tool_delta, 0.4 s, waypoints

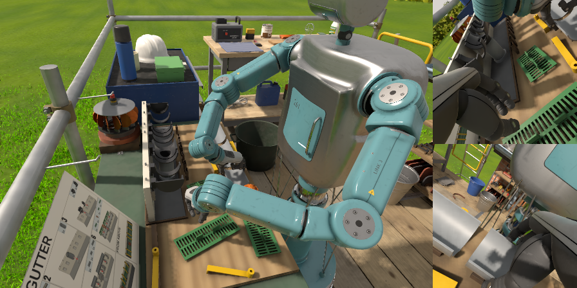R 91 658 771, 13 97 21, 96 -18 23, 45, tips 15 6 124, 15 88 125, 6 44 66. L -32 600 497, 0 100 2, 56 1 -83, 16, tips 15 -31 124, 24 -63 125, 6 -62 125. Base. Camera 1456, 2 57 82, 100 -4 0

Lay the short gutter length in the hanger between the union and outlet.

R506503469497497516485t501522499i501480499m500500497 Lt500500500i500500500m500500500
